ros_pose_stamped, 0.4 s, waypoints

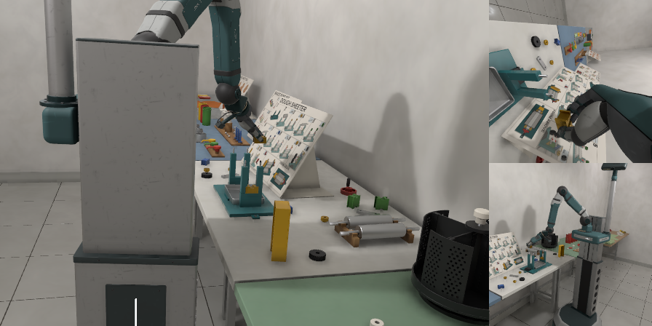R 456 -319 1062, 7 -68 -73, 100 9 0, 18, tips 16 30 124, 22 63 125, 4 63 125. Base. Camera -1081 -144 1389, 96 -8 -26, -7 -100 6
pose: {position: {x: 0.4556, y: -0.3192, z: 1.0624}, orientation: {x: 0.628, y: 0.687, z: -0.244, w: 0.270}}
gripper: {position: 0.0181}
thumb: {thumb_x: 0.0155, thumb_y: 0.0298, thumb_z: 0.1239}
index: {index_x: 0.0217, index_y: 0.0625, index_z: 0.1254}
middle: {middle_x: 0.0043, middle_y: 0.0633, middle_z: 0.1249}
base: {forward: 0.0000, left: 0.0000, turn_left: 0.000}

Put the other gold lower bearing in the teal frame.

pose: {position: {x: 0.4829, y: -0.2614, z: 1.0412}, orientation: {x: 0.598, y: 0.722, z: -0.217, w: 0.273}}
gripper: {position: 0.0034}
thumb: {thumb_x: 0.0170, thumb_y: 0.0468, thumb_z: 0.1188}
index: {index_x: 0.0208, index_y: 0.0506, index_z: 0.1214}
middle: {middle_x: 0.0045, middle_y: 0.0575, middle_z: 0.1226}
base: {forward: -0.0001, left: 0.0000, turn_left: 0.001}
